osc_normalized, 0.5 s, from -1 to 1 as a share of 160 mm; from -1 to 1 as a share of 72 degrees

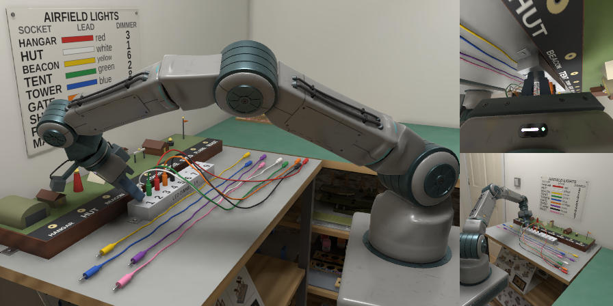R 608 101 51, -32 -53 -79, 86 -51 0, 10. Base. Camera 138 847 426, 31 -90 -31, -94 -33 0

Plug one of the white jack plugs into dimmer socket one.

[0.000, 0.000, 0.000, 0.002, -0.006, 0.000, 0.54, 0.000, 0.000, 0.000]
